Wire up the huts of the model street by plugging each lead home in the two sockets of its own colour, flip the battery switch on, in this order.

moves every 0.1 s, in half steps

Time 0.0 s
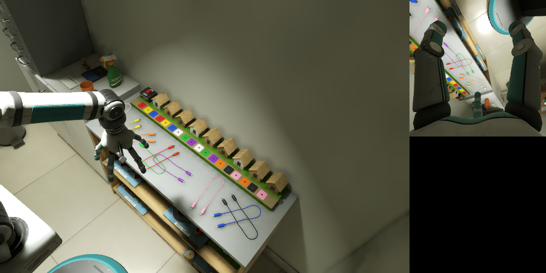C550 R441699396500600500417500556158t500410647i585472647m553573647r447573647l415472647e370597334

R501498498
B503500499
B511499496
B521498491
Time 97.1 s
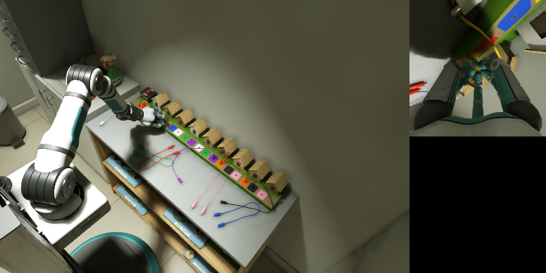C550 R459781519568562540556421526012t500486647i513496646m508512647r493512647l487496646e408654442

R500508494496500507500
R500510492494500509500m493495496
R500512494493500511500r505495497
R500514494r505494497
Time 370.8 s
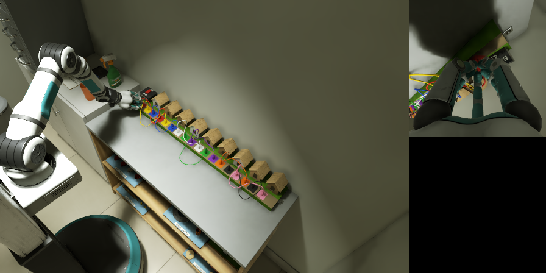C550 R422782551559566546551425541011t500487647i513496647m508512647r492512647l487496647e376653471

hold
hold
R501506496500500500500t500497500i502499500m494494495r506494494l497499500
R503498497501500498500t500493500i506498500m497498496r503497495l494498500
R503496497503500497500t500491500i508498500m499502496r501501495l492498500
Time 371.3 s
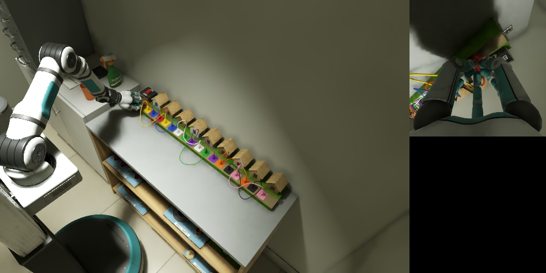C550 R423782552560565547550424541012t500483647i516495647m508510645r492510644l484495646e376653471

R501494496503500497500i506498500m500504497r500503497l494498500
R499492496t500497500m500505499r499505499
Rm501505500r499505501
Rm503504502r497505503
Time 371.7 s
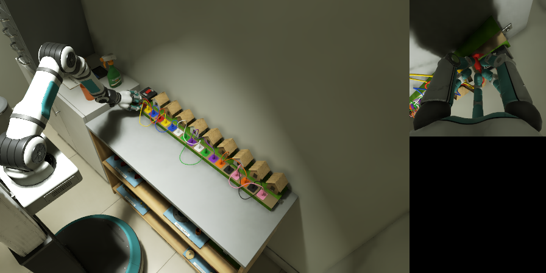C550 R422781551561563548549423540021t500478647i520493647m509515643r491514643l480493646e376653471

Rm504503503r496504504
R497494495m503502503
R480476482498498499500m502501502
R464454472494496498500
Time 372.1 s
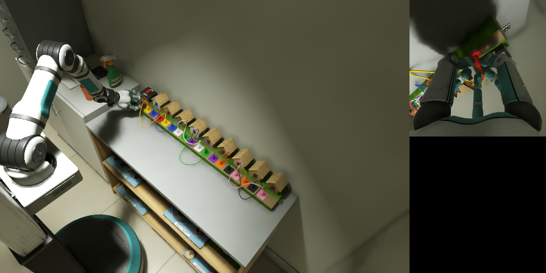C550 R420778549561564548549423541027t500478647i521493647m512518646r488517646l479493646e375651470

R465434483484500498500
R479426501477506500500
R496434522476510506500
R508450531479510511500
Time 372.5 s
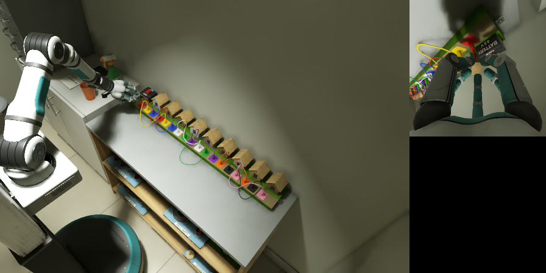C550 R416765551561571535552431550027t500478647i521493647m513518646r488517646l479493646e371640466

R508470523487506511500
R504488507
hold
hold
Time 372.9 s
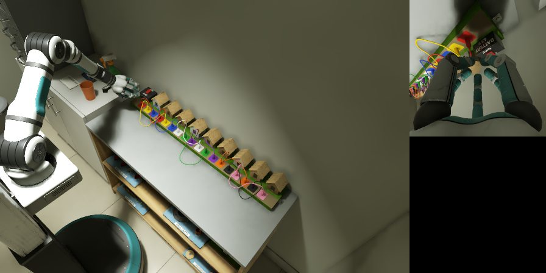C550 R417762553559575531555435552027t500478647i521493647m513518646r488517646l479493646e372640465

R514484516495502511500t500502500i498501500r500499500l501500500
R528470536490504524500t500505500i495502500m498497500r502496500l504501500
R537466549492500531500t500505500
R539474549498496531500t500505500i495502500m497496500r503496500l504502500
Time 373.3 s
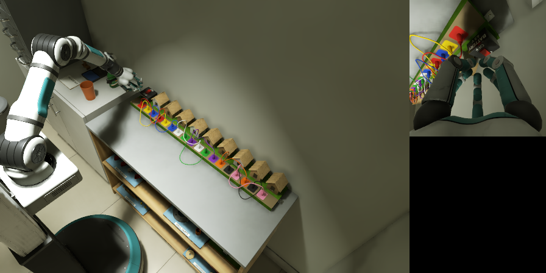C550 R423758561546585526565448555020t500483647i517495647m511516646r489514647l482494646e377641465

R537484547504496524500t500505500i495501500m497496500r503496500l504502500
R533496540507498514500m497496500r503497500l504502500
R519502523504498507500t500502499i497501498m499498499r502498499l502501499
R507500506t500505498i493503496m496495497r504495497l507502497
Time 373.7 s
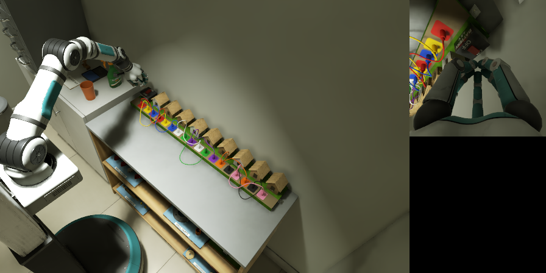C550 R428758569537588529569453555011t500487646i512496646m508512646r492511646l486496646e383646467

Rt500500499i500501500m499499500r501499500l502500500
Rt500499501i501499501r500500501
hold
hold
R518514511
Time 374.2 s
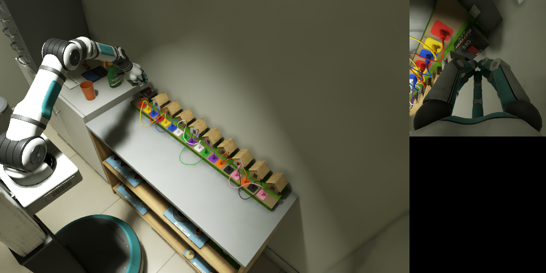C550 R428757568537588529569453555011t500486647i512496646m508511646r492511647l487496647e383646467

R533532523
R539544525
R534542521
R524536512
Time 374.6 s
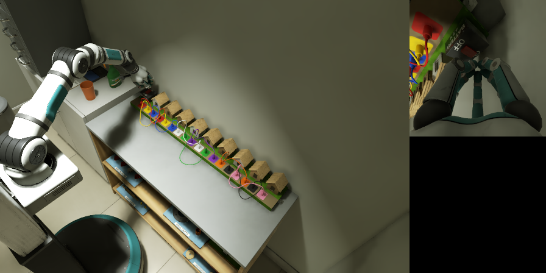C550 R435766574537588529569453555011t500486647i513496647m508511646r492511647l487496647e387659471

R511528505
R504524501
R501522498
R499520496
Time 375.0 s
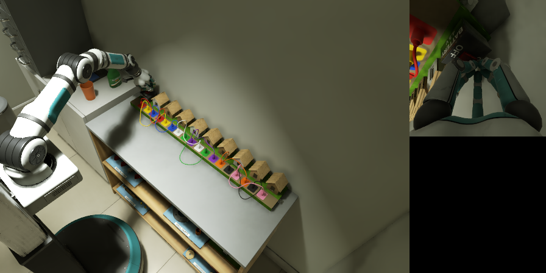C550 R437772575537588529569453555010t500488646i513496647m508511646r492511647l487496647e388665472

R501516496
R501510498
Rt500496502
Rt500495503
